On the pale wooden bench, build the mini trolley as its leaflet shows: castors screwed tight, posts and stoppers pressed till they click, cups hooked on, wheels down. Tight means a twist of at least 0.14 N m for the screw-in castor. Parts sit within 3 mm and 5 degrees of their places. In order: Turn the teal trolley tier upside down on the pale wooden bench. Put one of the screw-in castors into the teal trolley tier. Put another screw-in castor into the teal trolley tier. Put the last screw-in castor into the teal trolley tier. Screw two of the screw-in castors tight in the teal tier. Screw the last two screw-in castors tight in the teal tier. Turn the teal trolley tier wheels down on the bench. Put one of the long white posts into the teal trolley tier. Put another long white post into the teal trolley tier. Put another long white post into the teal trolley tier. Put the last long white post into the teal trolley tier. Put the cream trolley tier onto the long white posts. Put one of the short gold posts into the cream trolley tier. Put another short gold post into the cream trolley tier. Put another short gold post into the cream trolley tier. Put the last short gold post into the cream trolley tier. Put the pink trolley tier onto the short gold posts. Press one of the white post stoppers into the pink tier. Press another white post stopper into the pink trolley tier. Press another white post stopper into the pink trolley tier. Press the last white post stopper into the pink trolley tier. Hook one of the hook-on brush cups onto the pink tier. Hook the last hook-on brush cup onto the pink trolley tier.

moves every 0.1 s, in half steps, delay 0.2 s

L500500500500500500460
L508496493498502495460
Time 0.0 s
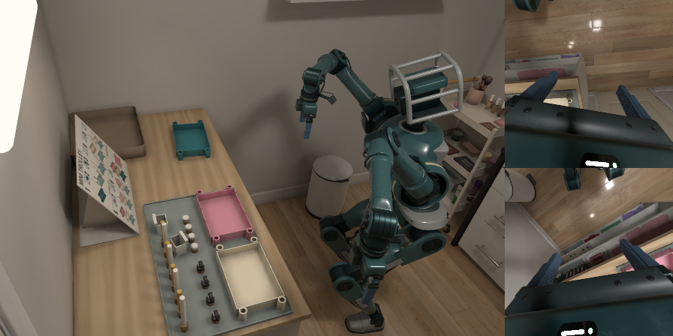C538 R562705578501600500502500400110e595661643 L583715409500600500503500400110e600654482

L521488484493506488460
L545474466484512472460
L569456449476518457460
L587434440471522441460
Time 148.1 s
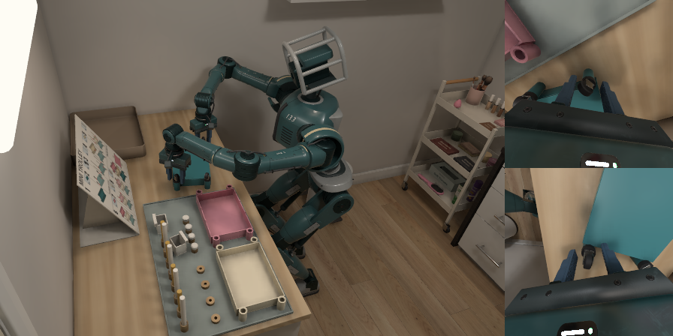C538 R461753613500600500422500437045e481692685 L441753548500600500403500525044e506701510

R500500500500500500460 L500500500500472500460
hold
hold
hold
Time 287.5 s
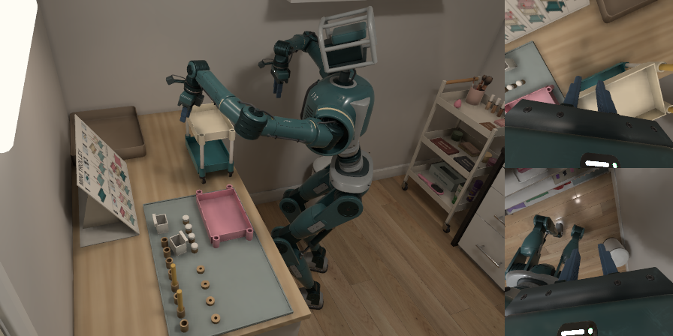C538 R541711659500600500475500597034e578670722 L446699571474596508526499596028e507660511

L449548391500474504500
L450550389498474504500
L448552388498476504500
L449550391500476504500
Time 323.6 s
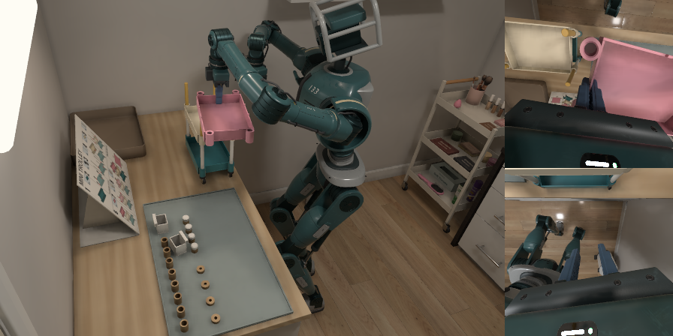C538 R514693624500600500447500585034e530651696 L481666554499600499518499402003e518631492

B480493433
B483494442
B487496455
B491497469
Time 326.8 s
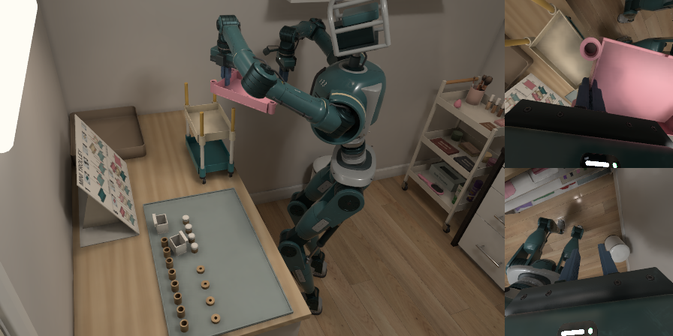C538 R545693649500600500475500597034e582651713 L485667586500600499587499451003e511627518

L491500491501458498500
L492500494499458497500
L492500494499458497500
L492498494501458498500
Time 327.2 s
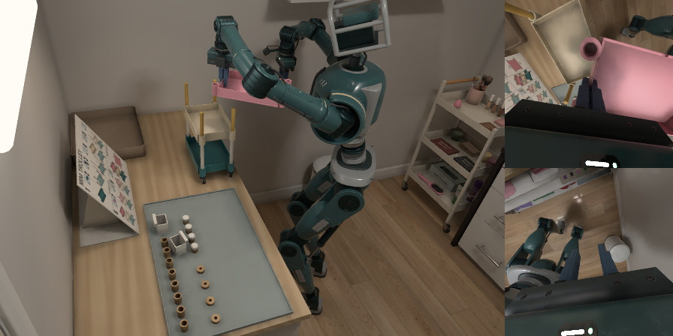C538 R545693649500600500475500597034e582651713 L483667584500600499598500480003e512627517

L491498491501458498500
L491500491501458498500
L491500491499458497500e508490497
L492500494499458497500
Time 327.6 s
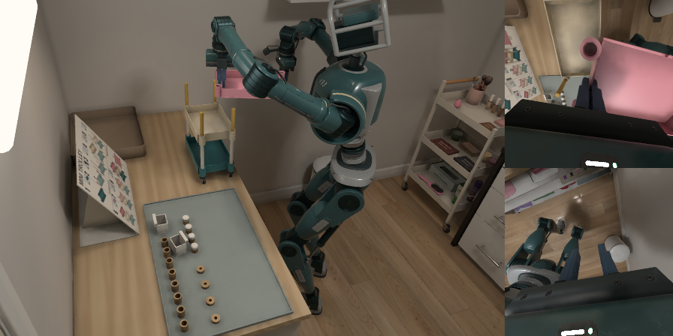C538 R545693649500600500475500597034e582651713 L481667582501600500599499511003e512626516

L492498494500458500500
L492500494500458500500
L491500491501458498500
L491498491501458498500
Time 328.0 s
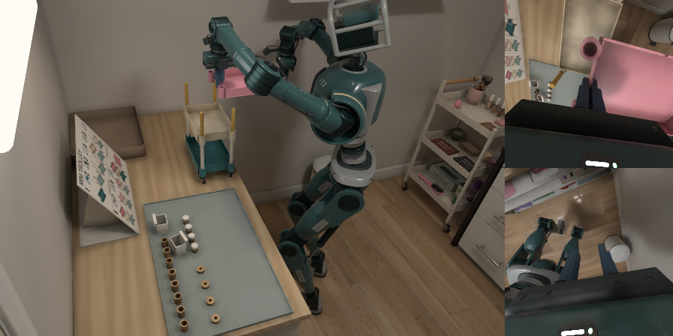C538 R545693649500600500475500597034e582651713 L479667581500600500591500541003e513625516

L490498493501458498500
L492500494501458498500
L492500494501458498500
L491500491503458499500
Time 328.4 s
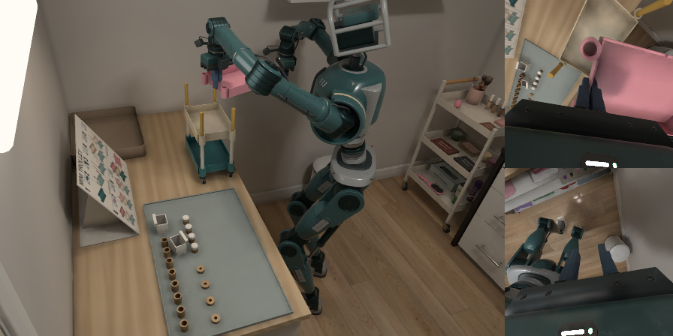C538 R545693649500600500475500597034e582651713 L477667579501600500574500567003e514624515

L491500491503458499500
L491500491501458498500
L492498494501458498500
L492498494503458499500e506488501
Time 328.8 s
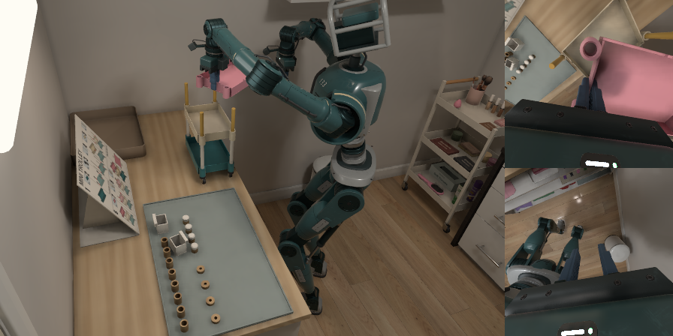C538 R545693649500600500475500597034e582651713 L475667578500600500550499586003e514623514

L492500494503458499500
L492498494500458500500
L492500494500458500500
L490500493503458499500
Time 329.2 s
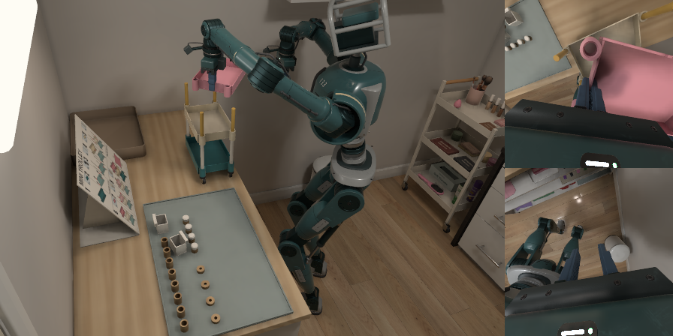C538 R545693649500600500475500597034e582651713 L473668576500600501521499598003e516621515

L491500491503458499500
L491498491503458499500
L492504494502462501500
L491510496502466501500
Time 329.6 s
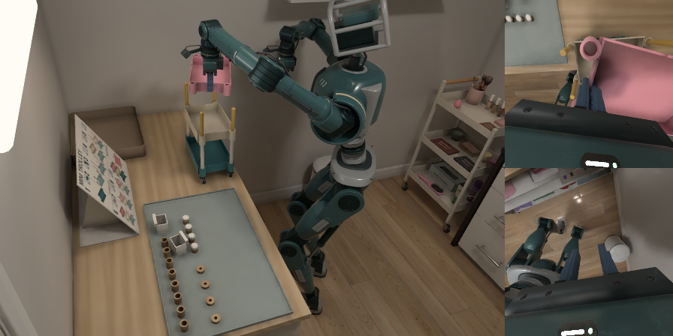C538 R545693649500600500475500597034e582651713 L471668574500600501490499600003e516621515

L494518495500474500500
L495524496500482500500
L498524499502490501500
L499518502
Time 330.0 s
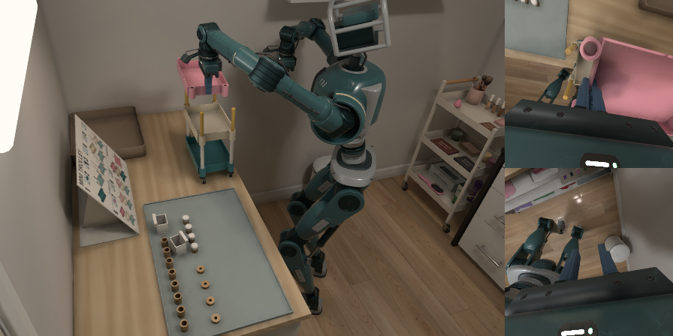C538 R545693649500600500475500597034e582651713 L470671573500600500468500595003e516621514

L500510500
hold
hold
hold
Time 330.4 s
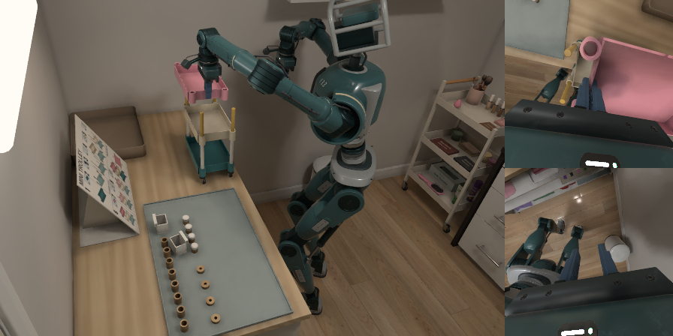C538 R545693649500600500475500597034e582651713 L469674573499600501465499594003e516622513

hold
L506500496
L513504491
L520510485
L527512482
L529514481501500498500
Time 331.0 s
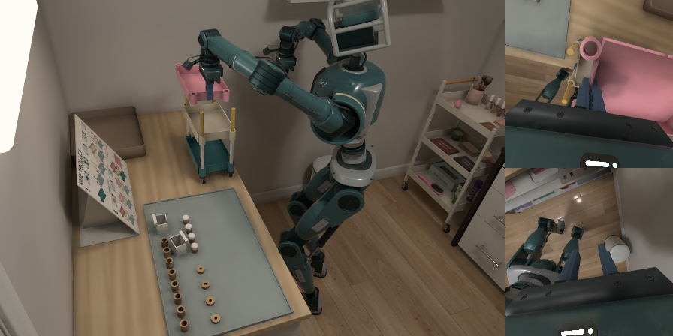C538 R545693649500600500475500597034e582651713 L471675572499600501465499594003e516622512

L528512480
L521510484
L517508488e511496483
L510508494
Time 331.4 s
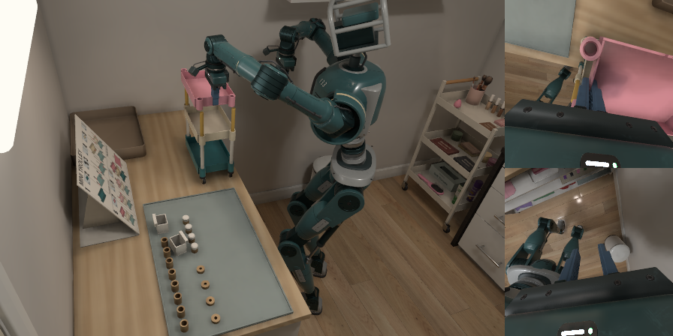C538 R545693649500600500475500597034e582651713 L477678568500600500465500594003e518622506

L504506497
L500506500
L500508500
L500510500
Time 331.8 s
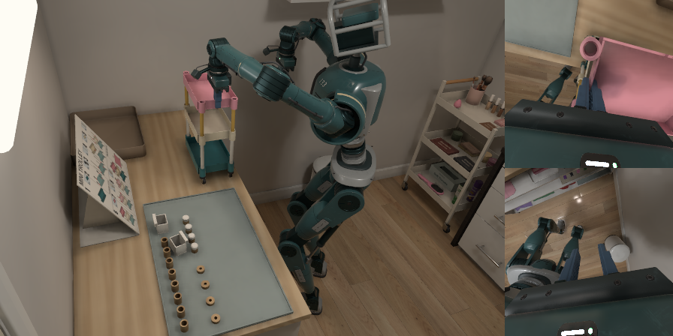C538 R545693649500600500475500597034e582651713 L479680567500600500465500594003e519622503

L500510500
L500512500
L500512500
L500512500
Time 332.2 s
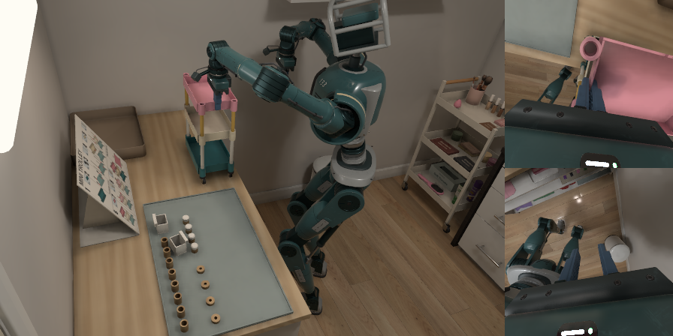C538 R545693649500600500475500597034e582651713 L479682567500600501465500594003e519623503

L500510500
L502510501
L500508500
hold
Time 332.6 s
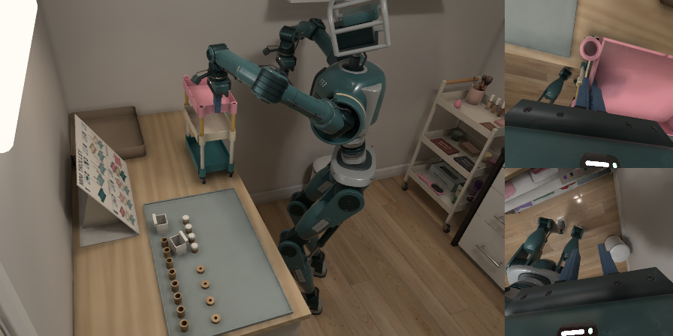C538 R545693649500600500475500597034e582651713 L479684567501600501465500594003e518624503

hold
hold
L500502500501500503500
L502500501500500500515
hold
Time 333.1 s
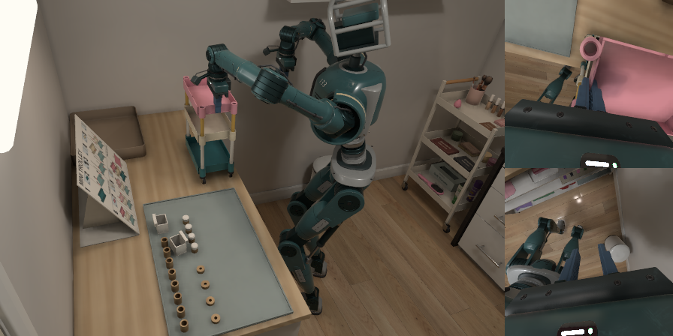C538 R545693649500600500475500597034e582651713 L479685567502600501465500594003e518624503

hold
L500498500
hold
hold
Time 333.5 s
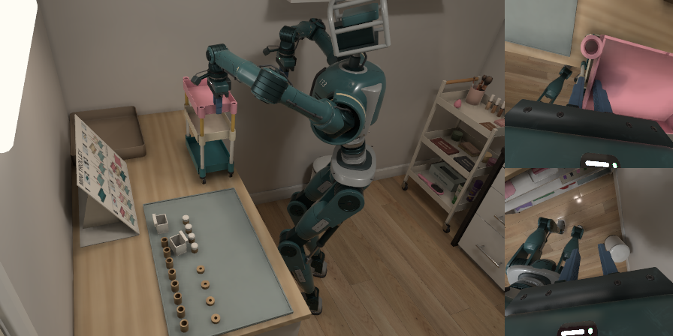C538 R545693649500600500475500597034e582651713 L479685567502600501465500594018e518624503

hold
hold
hold
L498500499
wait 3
L500492500
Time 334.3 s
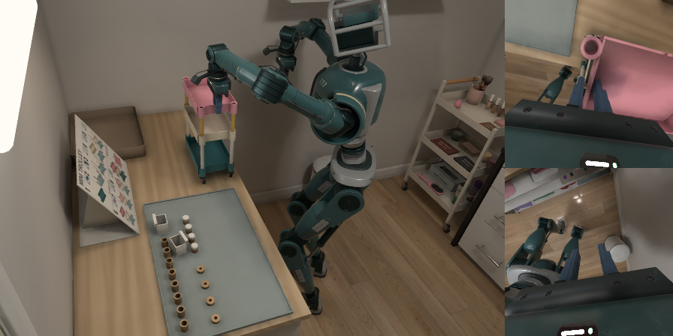C538 R545693649500600500475500597034e582651713 L479684567501600501465500594018e518624503

L501480498
L501464498
L500452496500498500519
L493446483499494502500
L486450464498488504500
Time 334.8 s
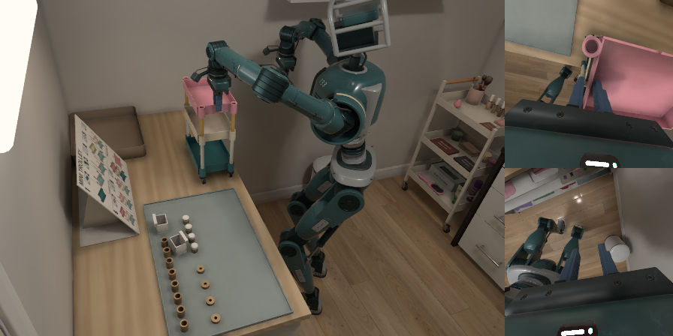C538 R545693649500600500475500597034e582651713 L479680566501600501465500594018e519623503

L474464434497478507500
L466484410493468510500e525496457
L462508399492462512500e525502454
L463530402492460512500e516522450
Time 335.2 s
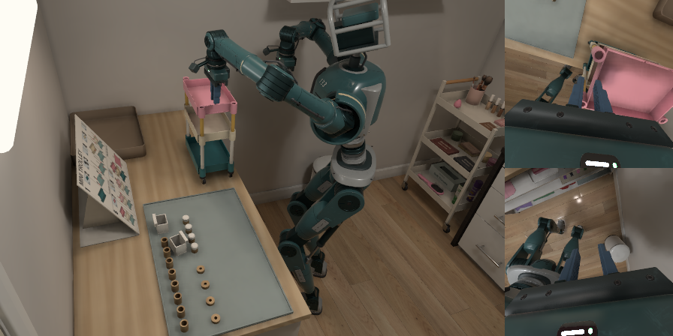C538 R545693649500600500475500597034e582651713 L476671559499600500457500590023e522621500

L468558411490460511500e501544452
L470582421488458510500e492556456
L474600430488458510500e488558465
L477608438487458509500e487560472
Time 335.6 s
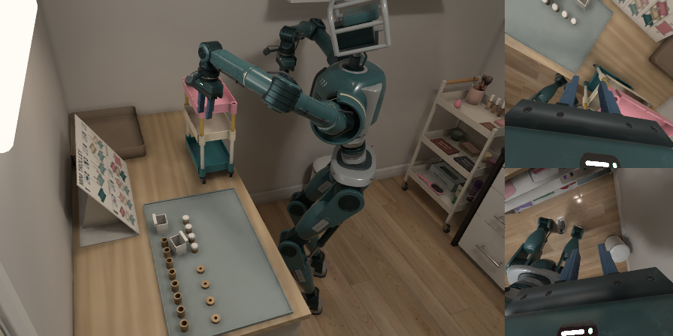C538 R545693649500600500475500597034e582651713 L469676539492599493434500575037e525625489

L479612439487458509500e482568478
L479614439485458508500e483562485
L480614437486458506500e481560493
L481612438486458506500e483554498
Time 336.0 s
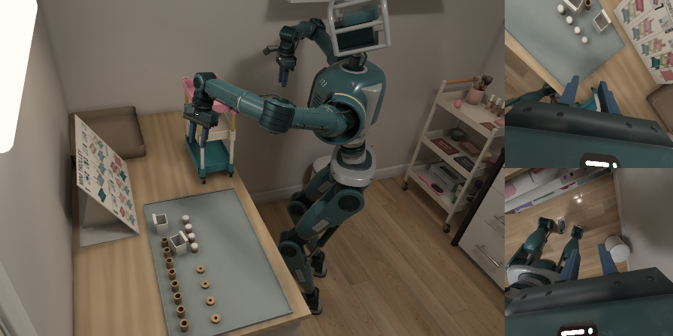C538 R545693649500600500475500597034e582651713 L464698526489597480414501551037e522638483

L481612438487458505500
L481612438485458504500e473552518
L483608443486462502500e475558519
L486604451488466503500
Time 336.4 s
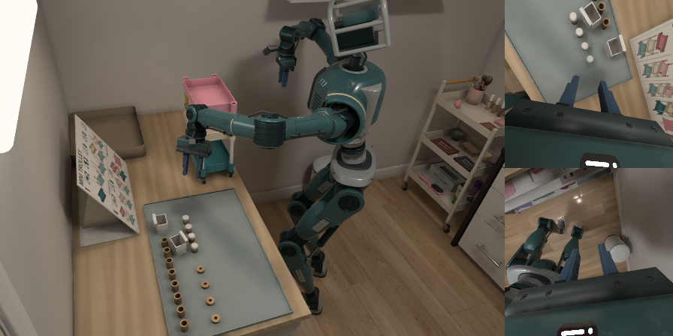C538 R545693649500600500475500597034e582651713 L460722512493594467403501523037e519649483

L490590462490474502500
L494572475493482501500
L497546488
L499528497499496502500
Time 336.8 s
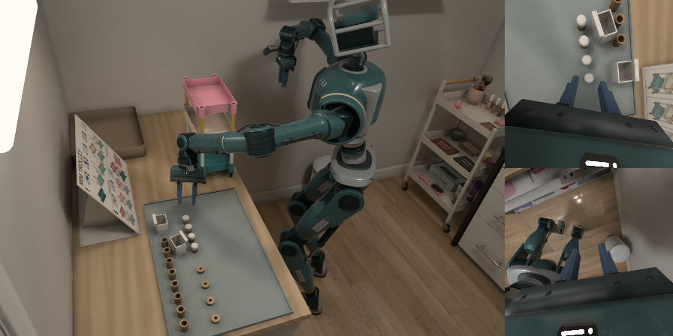C538 R545693649500600500475500597034e582651713 L457743502501591458400501498037e513661488

L500512500
hold
hold
hold
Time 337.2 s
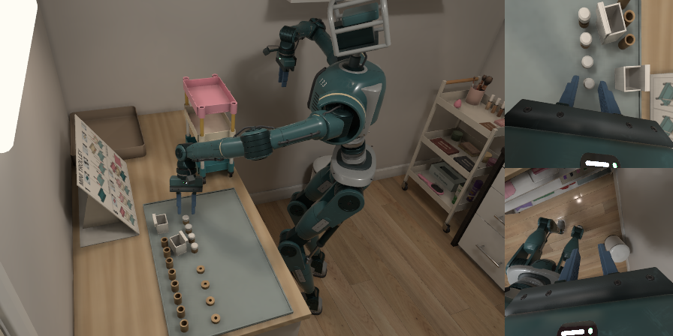C538 R545693649500600500475500597034e582651713 L457750500503590456400500494037e512664490

hold
L496508498500500500497
L495518497
L496528498
L499530497
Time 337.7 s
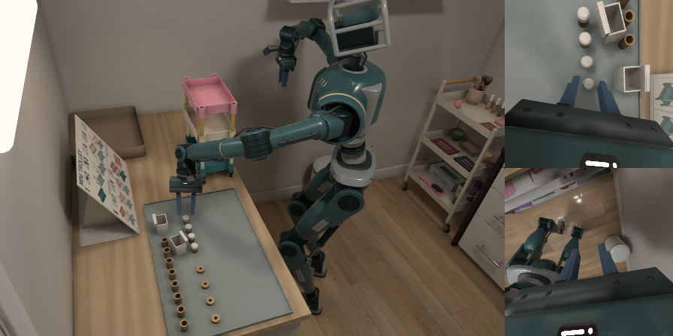C538 R545693649500600500475500597034e582651713 L456751500502590457400500494034e512665490

L499524497
L500514500
L499506502
hold
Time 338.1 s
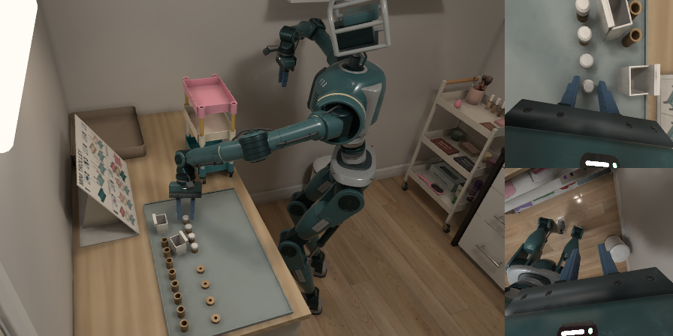C538 R545693649500600500475500597034e582651713 L456756499503590456400500494034e511668492

hold
L500500500501502498466
hold
L500500500500500500500
hold
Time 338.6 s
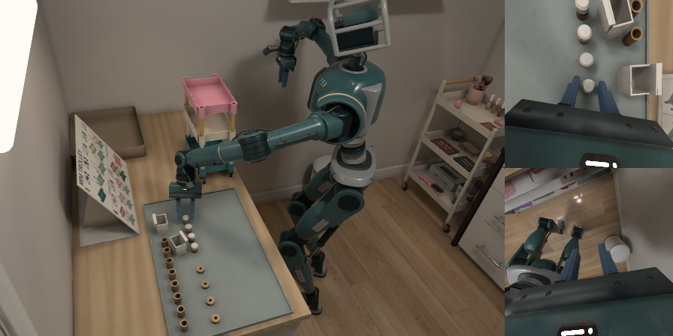C538 R545693649500600500475500597034e582651713 L456757500503590457400500494030e511668492

hold
hold
L500492500
L500482500
L500462500
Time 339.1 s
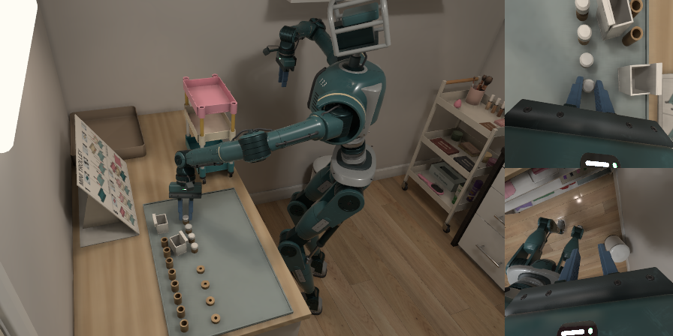C538 R545693649500600500475500597034e582651713 L456757500503590457400500494022e511668492

L498448504500502500500
L491434514501508498500
L481428526503514499500
L469424545505522498500
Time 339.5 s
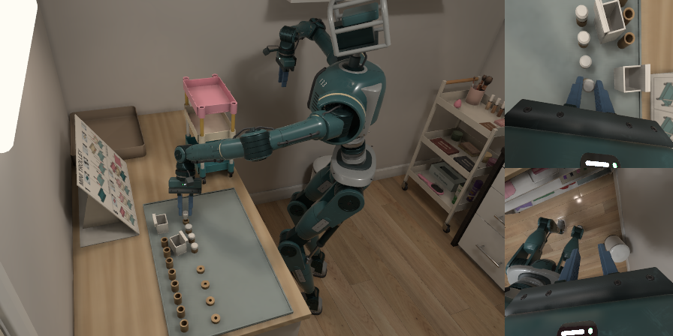C538 R545693649500600500475500597034e582651713 L456750500502590457400500495022e512665490

L460426560505530498500e490464526
L457426570505536498500
L455426574507540499500
L459426576507540499500
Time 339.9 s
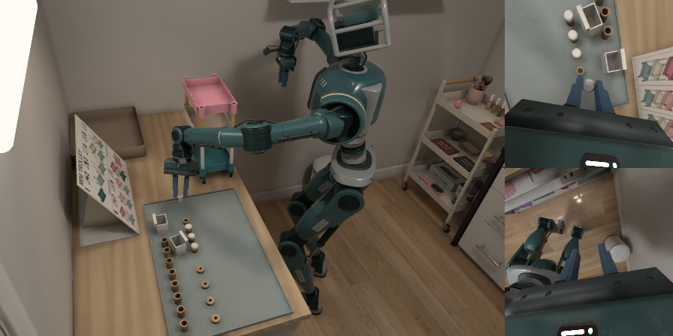C538 R545693649500600500475500597034e582651713 L450735508497592460401501510022e511658492

L462426577506540501500
L466428579506540501500
L470428581504542500500
L473428583504544500500
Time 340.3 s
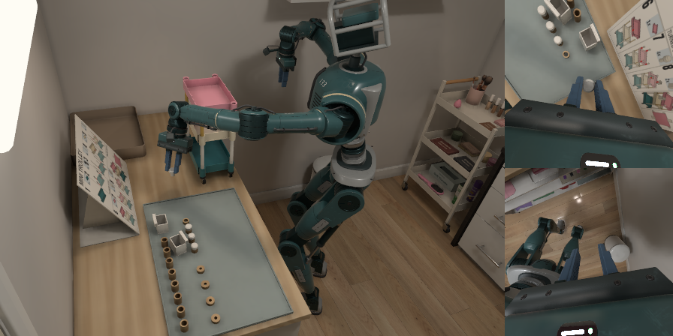C538 R545693649500600500475500597034e581651713 L441719524487593466407501538022e508652499

L476428582504544502500
L481428584504544502500
L484430588504546502500
L488430590504546502500
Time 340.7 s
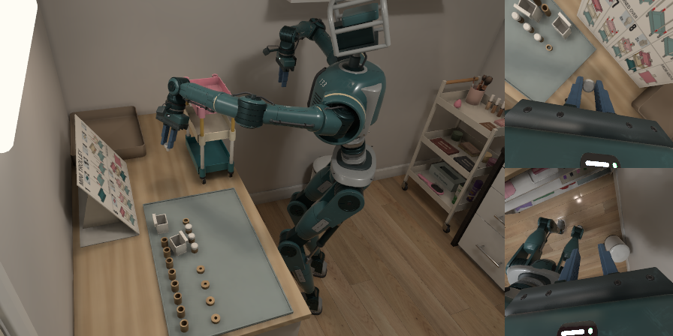C538 R545693649500600500475500597034e581651713 L435704541478594475423499564022e506647508

L491432591503548504500
L497434592503550504500
L501438594500550504500
L507442595500552504500
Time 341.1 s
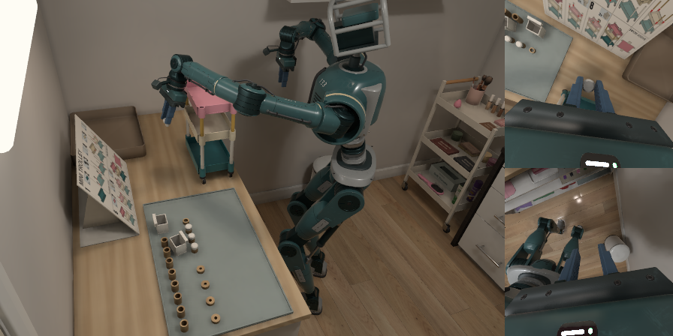C538 R545693649500600500475500597034e581651713 L433690559471595486449497586022e505642517

L512444595499554506500
L517444597501556507500
L523448598499556506500
L531452600498558508500
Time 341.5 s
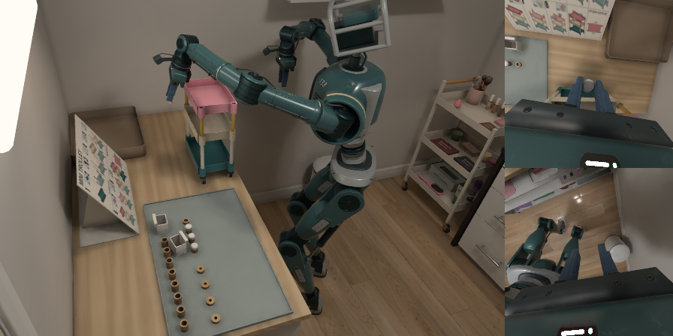C538 R545693649500600500475500597034e581651713 L434677579465594498484496599022e506638527

L535456597497558510500e509482540
L538466592497556510500e510484534
L534478581498550508500e509490531
L528496561499538506500
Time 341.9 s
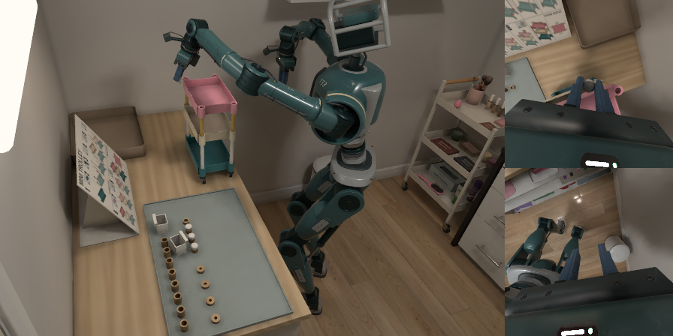C538 R545693649500600500475500597034e581651713 L439667599462592513526497597022e507635537

L518508540500526504500
L510518520
L505518507500504500500
L500512500
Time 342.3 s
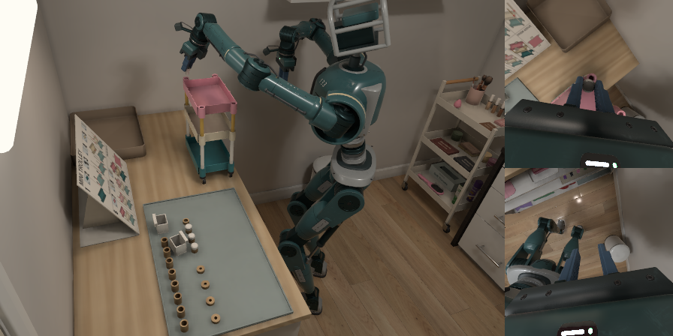C538 R545693649500600500475500597034e582651713 L445665613463590522552500585022e508634541

hold
L500500500
hold
hold
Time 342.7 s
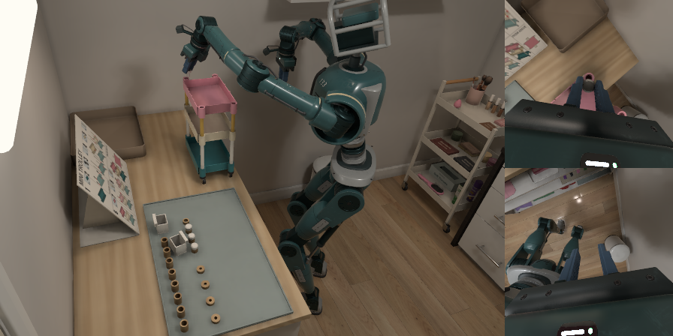C538 R545693649500600500475500597034e582651713 L446668614464590523554500584022e508635541

hold
L494504504
L489506508502500501500
L488510512
L488508510
L492508507
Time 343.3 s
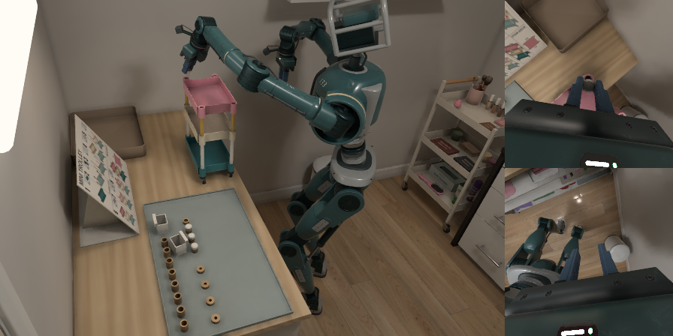C538 R545693649500600500475500597034e582651713 L445668614463590523553500585022e508635542

L496508503
L498508499
L501510498
L500512500
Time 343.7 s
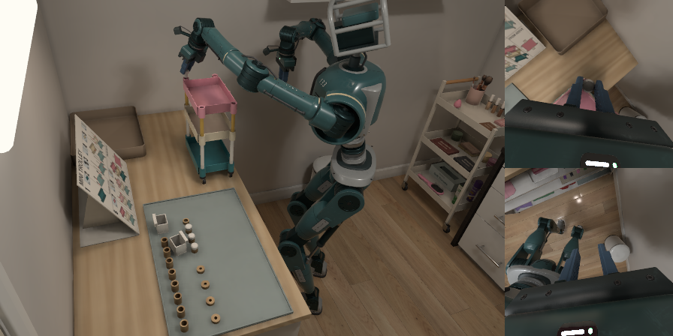C538 R545693649500600500475500597034e582651713 L443670616463590523554500584022e507637544

L500512500
hold
L500502500
hold
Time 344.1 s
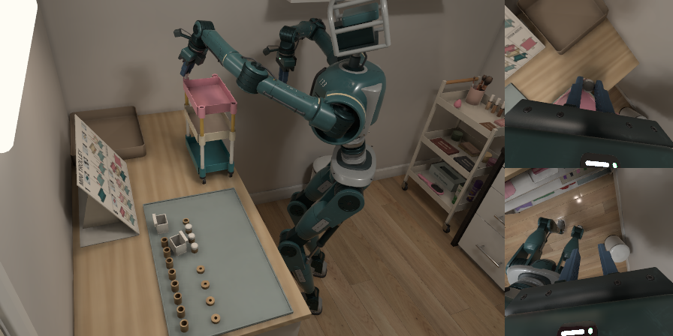C538 R545693649500600500475500597034e582651713 L443672616463590523553500584022e507638543

hold
L502508501
L502514501
L500518500
L500518500
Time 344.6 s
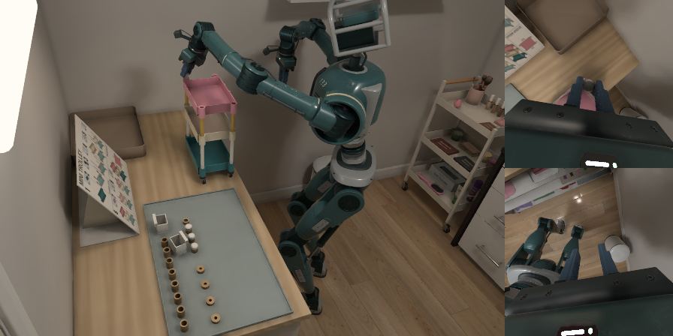C538 R545693649500600500475500597034e582651713 L443674616463590523554500584022e507638543

L500518500
L500522500
hold
hold
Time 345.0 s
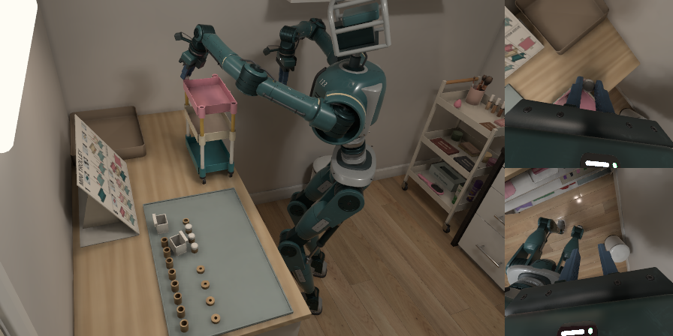C538 R545693649500600500475500597034e582651713 L443675616462589524553500585022e506639542

L500510500
L500502500497502496512
L502500501
hold
hold
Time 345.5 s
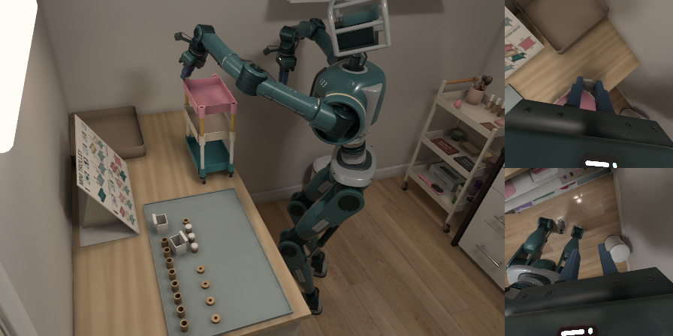C538 R545693649500600500475500597034e582651713 L443675616463590524554500584022e506639542

hold
hold
hold
hold
